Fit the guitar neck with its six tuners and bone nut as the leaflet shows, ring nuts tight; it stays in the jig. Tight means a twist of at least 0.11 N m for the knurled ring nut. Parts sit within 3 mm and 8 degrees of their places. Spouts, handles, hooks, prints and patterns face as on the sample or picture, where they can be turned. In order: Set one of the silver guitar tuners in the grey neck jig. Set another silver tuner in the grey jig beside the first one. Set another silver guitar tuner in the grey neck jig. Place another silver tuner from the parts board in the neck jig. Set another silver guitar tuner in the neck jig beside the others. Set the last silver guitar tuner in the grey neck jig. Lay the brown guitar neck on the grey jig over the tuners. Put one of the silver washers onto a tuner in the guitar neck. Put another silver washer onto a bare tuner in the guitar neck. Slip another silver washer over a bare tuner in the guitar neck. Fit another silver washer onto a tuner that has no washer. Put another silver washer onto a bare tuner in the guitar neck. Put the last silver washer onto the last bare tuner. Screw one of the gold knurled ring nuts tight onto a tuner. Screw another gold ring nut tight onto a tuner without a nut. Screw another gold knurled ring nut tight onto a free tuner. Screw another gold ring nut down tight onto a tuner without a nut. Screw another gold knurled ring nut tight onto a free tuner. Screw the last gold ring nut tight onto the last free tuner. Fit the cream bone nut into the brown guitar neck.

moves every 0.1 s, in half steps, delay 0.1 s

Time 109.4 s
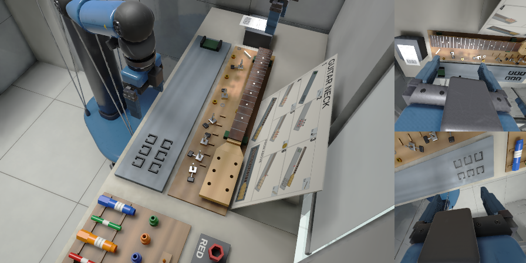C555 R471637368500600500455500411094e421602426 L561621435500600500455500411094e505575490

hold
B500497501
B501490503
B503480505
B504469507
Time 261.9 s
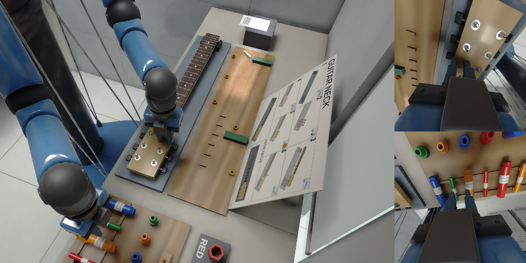C555 R447666297500600500465500406023e403627361 L481673363500600500400500510020e448619436

L500498500500384500500
L500498500500382500500
L500500500500382500500
L500500500500382500500
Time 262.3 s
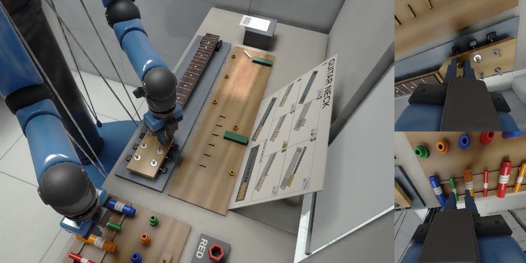C555 R447666297500600500465500406023e403627361 L481673363500600500430500428020e448619436

L500500500500384500500
L500500500500384500500
L500498500500384500500
L500498500498382501500
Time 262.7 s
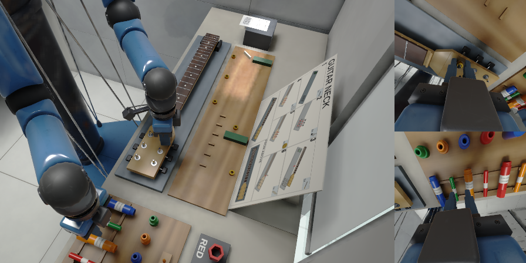C555 R447666297500600500465500406023e403627361 L481673363500600500512500401020e448619436

L500500500498382501500
L499500503500384500500
L498500501500384500500
L500500500500384500500
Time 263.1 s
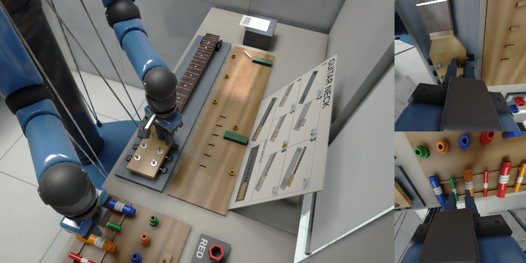C555 R447666297500600500465500406023e403627361 L481673363500600500585500448020e448619436

L500500500500382500500
L500498500500408500500
L500500500500458500500
L500500500500490500500
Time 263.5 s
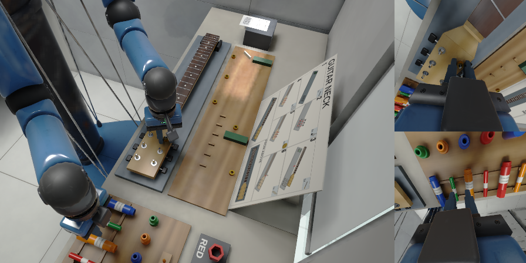C555 R447666297500600500465500406023e403627361 L481673363500600500598500519020e448619436

hold
hold
L500498500500500500481
hold
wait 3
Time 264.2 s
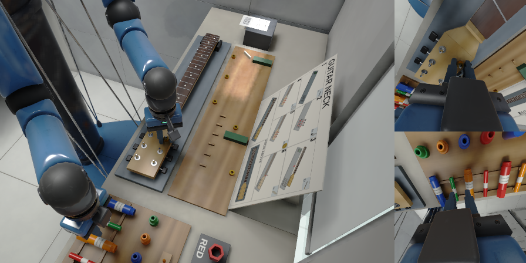C555 R447666297500600500465500406023e403627361 L481673363500600500598500520020e448619436

hold
L498500501500528500500
L498502501500576500500
L498502501500606500500
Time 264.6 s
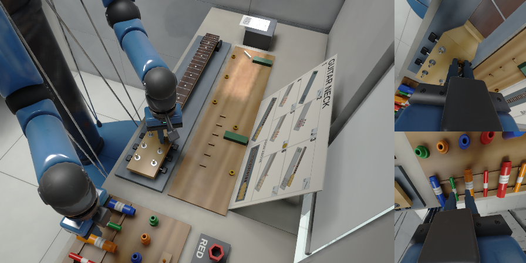C555 R447666297500600500465500406023e403627361 L481673363500600500599500512014e448619436

L500502500500614500500
L500502500500616500500
L500502500500618500500
L500502500500618500500
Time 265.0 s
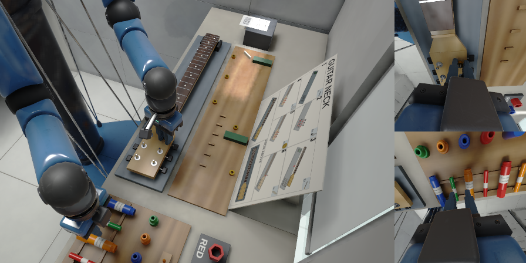C555 R447666297500600500465500406023e403627361 L481673363500600500575500433014e448619436

L500502500500618500500
L500502500500618500500
L500502500500616500500
L500502500500616500500
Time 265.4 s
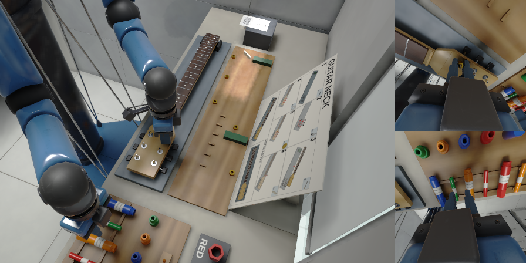C555 R447666297500600500465500406023e403627361 L481673363500600500494500400014e448619436

L500502500500618500500
L499502498500618500500
L499502498500616500500
L499502498500618500500
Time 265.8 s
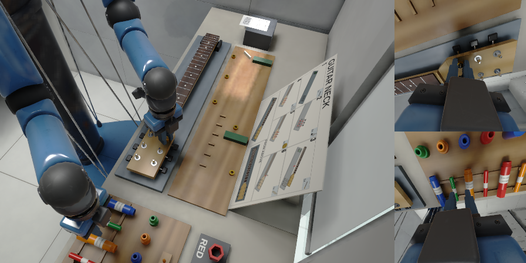C555 R447666297500600500465500406023e403627361 L481673363500600500418500442014e448619436

L499502498498618501500
L499502498500616500500
L500502500500616500500
L500502500500618500500
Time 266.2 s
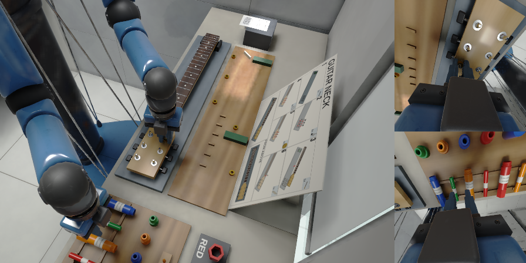C555 R447666297500600500465500406023e403627361 L481673363500600500404500527014e448619436

L500502500500618500500
L499502498500616500500
L499502498500616500500
L499502498500618500500
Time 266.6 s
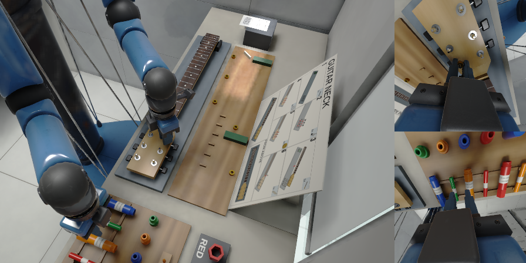C555 R447666297500600500465500406023e403627361 L481673363500600500462500592014e448619436

L500502500500618500500
L500502500500616500500
L500502500500616500500
L500502500500590500500
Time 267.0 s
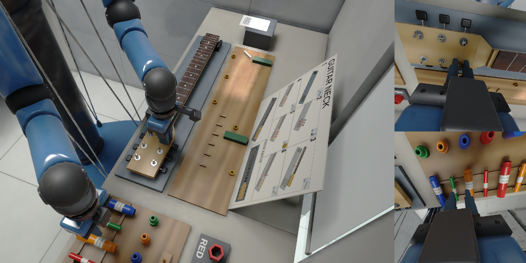C555 R447666297500600500465500406023e403627361 L481673363500600500548499588014e448619436

L500502500498544501500
hold
L500502500500500500500
hold
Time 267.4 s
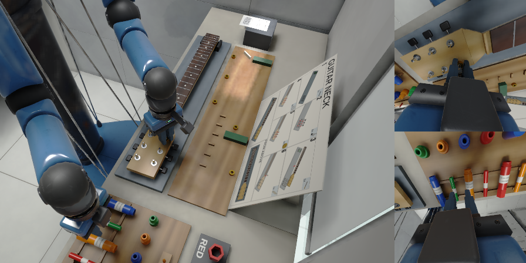C555 R447666297500600500465500406023e403627361 L481673363500600500580500560014e448619436

L500502500500498500510
L500502500500498500505
hold
hold
hold
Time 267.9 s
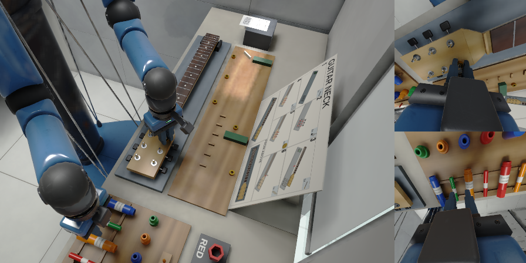C555 R447666297500600500465500406023e403627361 L481673363500600500579500561018e448619436

hold
L498498501500474500500
L498498501500426500500
L500498500500394500500
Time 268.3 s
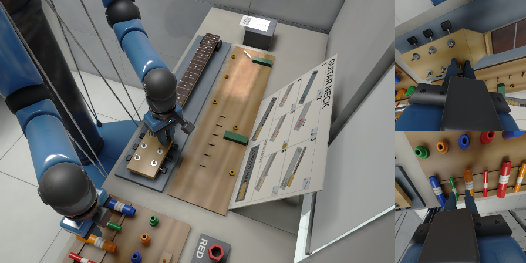C555 R447666297500600500465500406023e403627361 L481673363500600500574500567019e448619436

L500498500500384500500
L500500500500382500500
L500500500500382500500
L500500500500384500500
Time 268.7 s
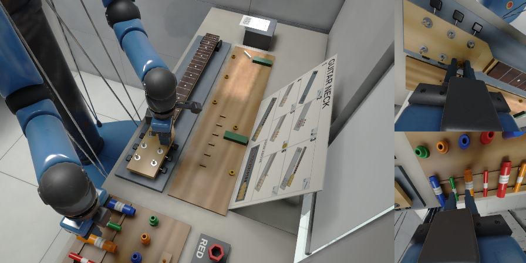C555 R447666297500600500465500406023e403627361 L481673363500600500498500600019e448619436

L500498500500384500500
L500498500500382500500
L500500500500382500500
L500500500500384500500
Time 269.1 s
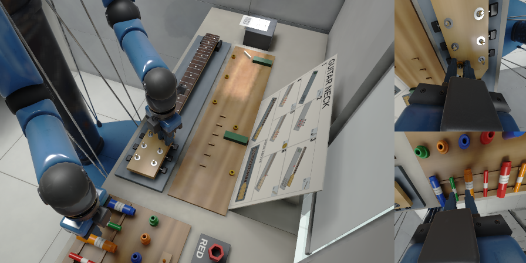C555 R447666297500600500465500406023e403627361 L481673363500600500421500561019e448619436

L500500500500384500500
L500500500500384500500
L498500501500384500500
L498498501500382500500
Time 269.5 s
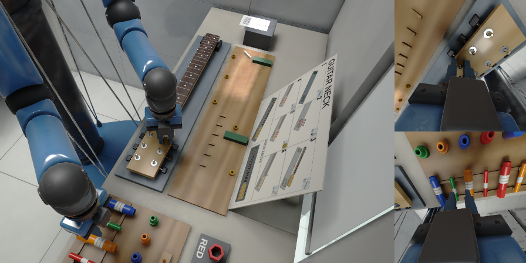C555 R447666297500600500465500406023e403627361 L481673363500600500403500477019e448619436

L500500500500382500500
L500500500500382500500
L500500500500384500500
L500498500500384500500
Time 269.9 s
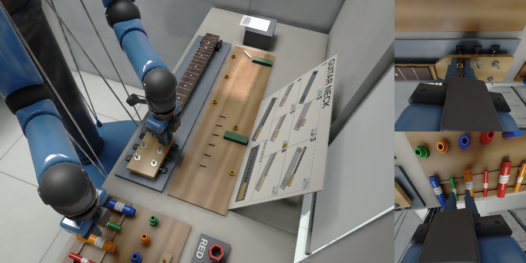C555 R447666297500600500465500406023e403627361 L481673363500600500458500409019e448619436

L500498500498384501500
L500500500498382501500
L500500500500382500500
L500500500500384500500
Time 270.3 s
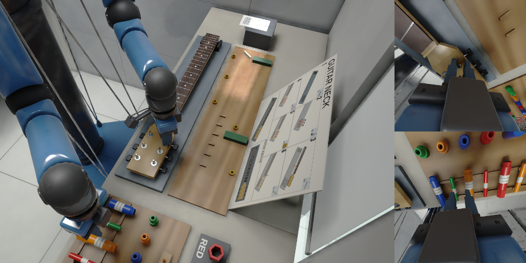C555 R447666297500600500465500406023e403627361 L481673363500600500545500411019e448619436

L500500500500384500500
L500500500500382500500
L500498500500382500500
L498498501500410500500
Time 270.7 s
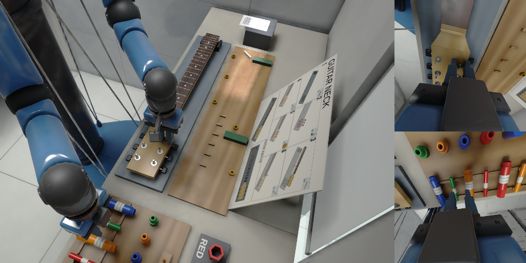C555 R447666297500600500465500406023e403627361 L481673363500600500598500479019e448619436

L498500501500458500500
hold
hold
hold
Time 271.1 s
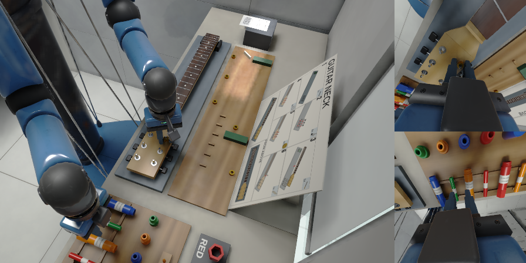C555 R447666297500600500465500406023e403627361 L481673363500600500598500520019e448619436

L500500500500500500481
hold
hold
L500498500
L500498500500528500500
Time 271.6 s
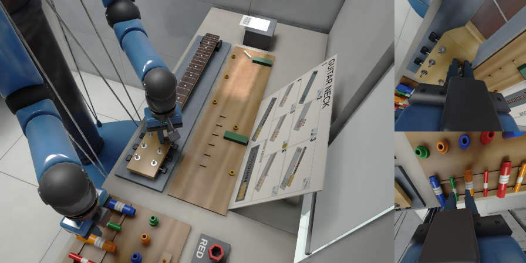C555 R447666297500600500465500406023e403627361 L481673363500600500598500520015e448619436

L500500500500574500500
L500500500500606500500
L500500500500616500500
L500500500499616498500
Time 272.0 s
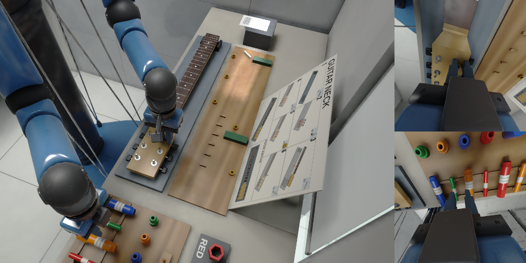C555 R447666297500600500465500406023e403627361 L481673363500600500592500462015e448619436

L500500500499618498500
L500500500500618500500
L500500500500616500500
L500500500500616500500
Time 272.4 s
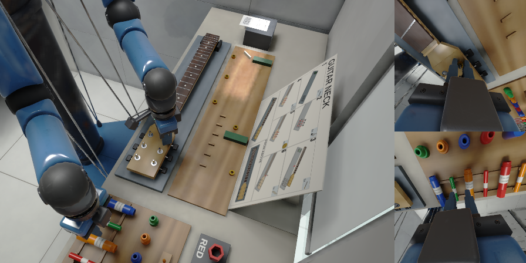C555 R447666297500600500465500406023e403627361 L481673363500600500528500404015e448619436

L500500500500618500500
L500500500500618500500
L499500498498616501500
L499500498498616501500
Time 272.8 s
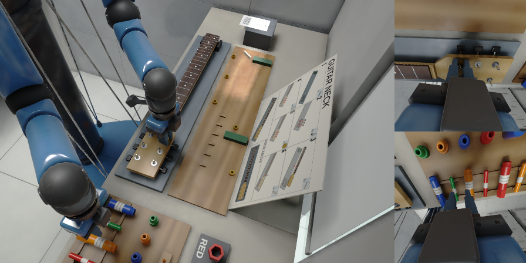C555 R447666297500600500465500406023e403627361 L481673363500600500442500418015e448619436

L499500498500618500500
L499500498500618500500
L499500498500618500500
L499500498500618500500
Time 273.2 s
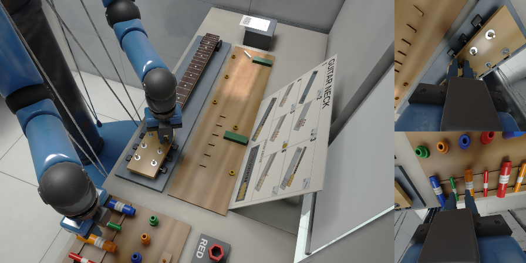C555 R447666297500600500465500406023e403627361 L481673363500600501400500494015e448619436

L499500498500616500500
L499500498500616500500
L499500498500618500500
L499500498501618502500
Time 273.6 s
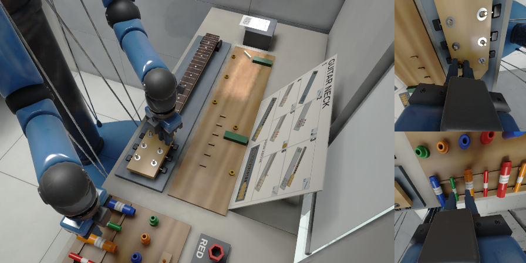C555 R447666297500600500465500406023e403627361 L481673363501600500433500574015e448619436

L499500498501618502500
L497500499500618500500
L497500499498618501500
L498500501498618501500
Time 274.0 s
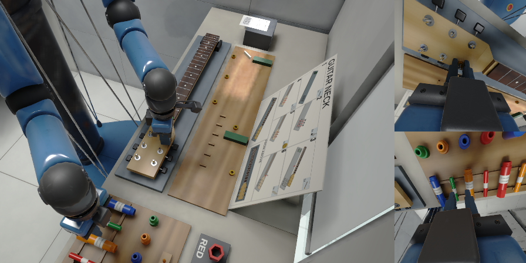C555 R447666297500600500465500406023e403627361 L481673363501600500517499599015e448619436

L498500501500616500500
L500500500500590500500
L500500500500544500500
hold
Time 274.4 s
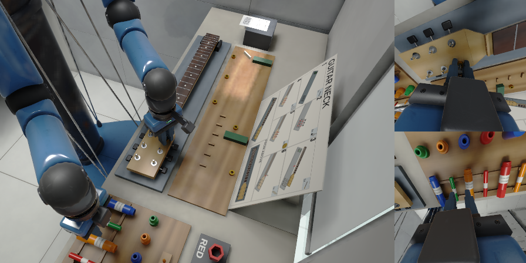C555 R447666297500600500465500406023e403627360 L481673363500600500578500562015e448619436

hold
L500500500500500500510
L500500500500500500505
hold
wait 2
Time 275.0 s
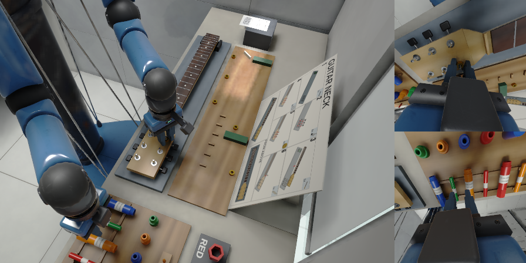C555 R447666297500600500465500406023e403627361 L481673363500600500579500561025e448619436

hold
L498500501500492500500
L498498501500450500500
L500498500500406500500
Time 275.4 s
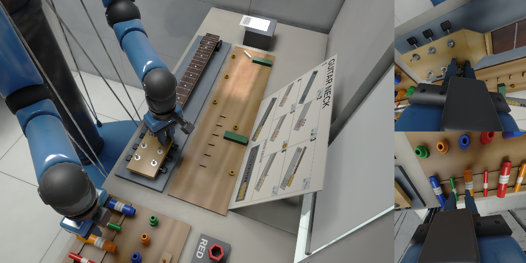C555 R447666297500600500465500406023e403627361 L481674363500600500574500567020e448619436

L500498500500388500500
L500500500500384500500
L500500500500384500500
L500500500500384500500
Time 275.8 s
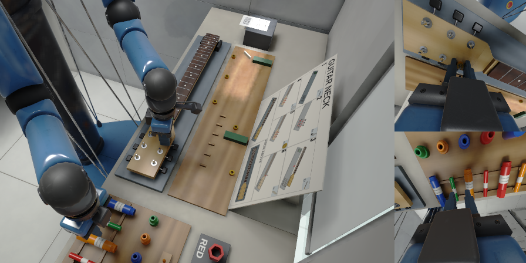C555 R447666297500600500465500406023e403627361 L481673363500600500499500600020e448619436

L500498500500382500500
L500498500500382500500
L500500500500384500500
L500500500500384500500
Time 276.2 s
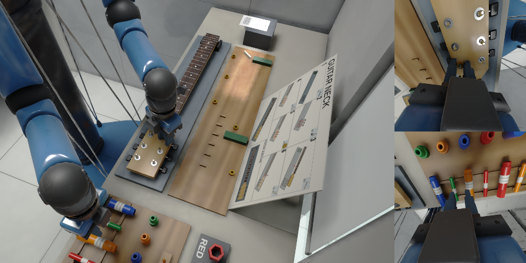C555 R447666297500600500465500406023e403627361 L481673363500600500421500561020e448619436

L498500501500384500500
L498500501500384500500
L500500500500384500500
L500498500500382500500
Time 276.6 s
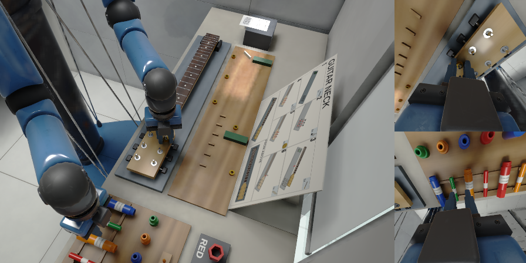C555 R447666297500600500465500406023e403627361 L481673363500600500406500467020e448619436

L500498500500382500500
L500500500500392500500
L500500500500434500500
L500500500500478500500
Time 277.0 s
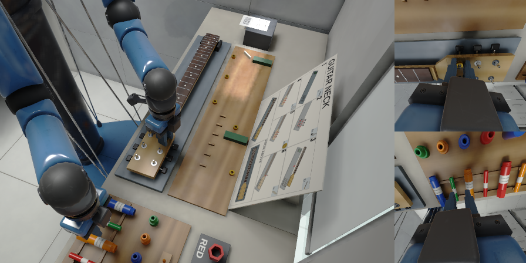C555 R447666297500600500465500406023e403627361 L481673363500600500450500413020e448619436

hold
hold
L500498500500500500480
hold
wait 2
